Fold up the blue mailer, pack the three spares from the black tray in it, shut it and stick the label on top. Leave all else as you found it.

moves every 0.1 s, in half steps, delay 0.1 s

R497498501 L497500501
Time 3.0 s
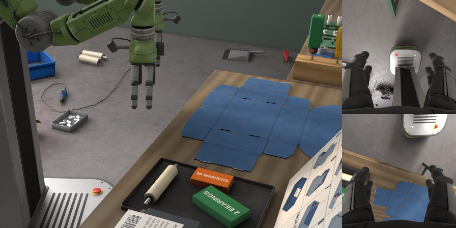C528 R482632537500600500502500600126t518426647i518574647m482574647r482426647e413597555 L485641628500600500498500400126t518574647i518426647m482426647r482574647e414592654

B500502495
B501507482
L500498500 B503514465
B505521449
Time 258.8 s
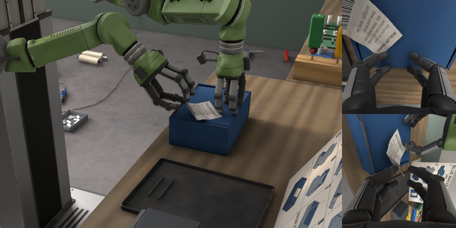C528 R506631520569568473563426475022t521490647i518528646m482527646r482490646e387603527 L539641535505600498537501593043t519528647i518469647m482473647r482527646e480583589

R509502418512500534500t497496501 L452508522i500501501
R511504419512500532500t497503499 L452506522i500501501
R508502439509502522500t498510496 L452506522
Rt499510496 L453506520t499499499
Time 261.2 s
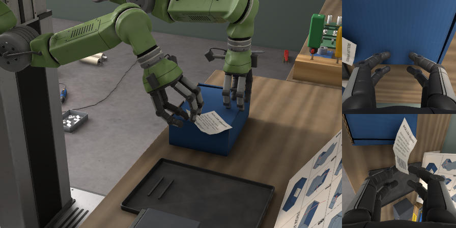C528 R508633501550585481579447469020t520491647i518528646m482527646r482490646e405601531 L545641541505600498537500593038t518528646i518474646m482472647r482527646e483582591

Rt497495501
Rt498502499 L497504501i500496501
Rt500509497 Lt500501500i500496501
Rt502510496
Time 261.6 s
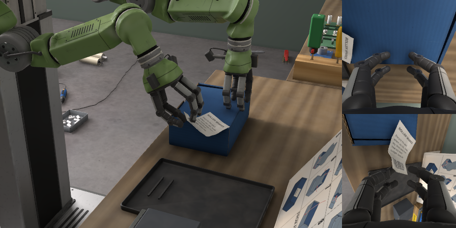C528 R508633501550585481579447469025t516487647i518528646m482527646r482490646e405601531 L545640540505600498537500593039t519528647i518473646m482472647r482527646e483582591

Rt503509496 Li500495501
R499498502t503507497
R499490502t500481503i500494501m500495501r500488501 L494488504t499506500i500489501m500495500r500506500
R497472501t499470503i500499500m500501500r500483500 L490456509t499513500i500482501m500490500r500511500
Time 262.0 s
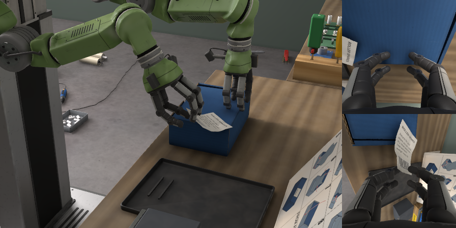C528 R508632502550585481579447469015t519497643i518527646m482527646r482490646e405601531 L545640541505600498537500593040t519528647i518472646m482472647r482527646e483582591

R497466501t499461501i500506500m500507500r500479500 L480430521499500502500t499516500i500482500m500485500r500516500
R497476501t499465497i500514500m500514500r500480500 L463430540501500504500t500516500i500485499m500482500r500518500
Rt500468495i500518500m500517500r500480500 L449444557502500505500t500516500i500486499m500481500r500519500e467488535
Rt500473495i500519500m500518500r500480500 L445452562504500508500t500517500i500485500m500481500r500519500e462494538
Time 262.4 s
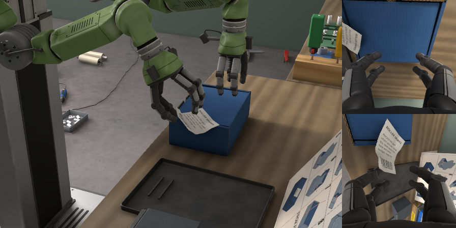C528 R508628501550585481579447469065t518452645i518534647m482534647r482467646e406599530 L540628546503600498537501593078t518547647i518452647m482455647r482545647e479578594

Rt500477495i500519500m500519500r500481500e504504499 L455462552t500517500i500483500m500481500r500519500e471496528
Rt500480496i500519500m500519500r500481500 L476480528t500517500i500483500m500482500r500519500e487496514
Rt500480497i500518500m500519500r500481500 L492496510503500503500t500514500i500486500m500486500r500515500e497498501
Ri500518500m500519500r500481500
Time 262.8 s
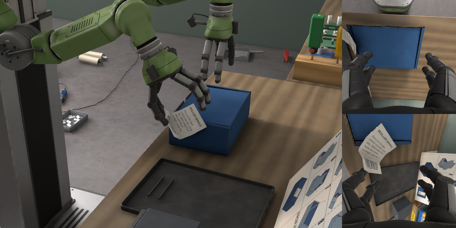C528 R508628502550585481579447469118t518423639i518557647m482556647r482444647e406600530 L532622554501600499537501593121t518569647i518431647m482431647r482569647e472578600

Rt500495501i500515499m500515499r500485499 Li500497500m500497500
Rt500504504
Rt500509506m500503500r500497500
Rt501511506
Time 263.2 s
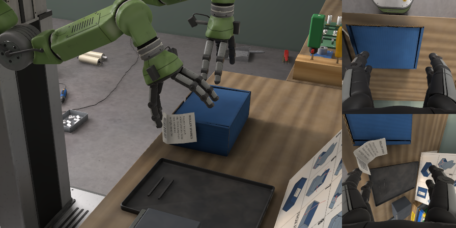C528 R508628502550585481579447469126t518415641i518574646m482574646r482426646e406599530 L532622554500600500537500593126t518574647i518426647m482426647r482575647e473577600

Rt501511505 L497500501
Rt501509504
Rt500506503
Rt500504502
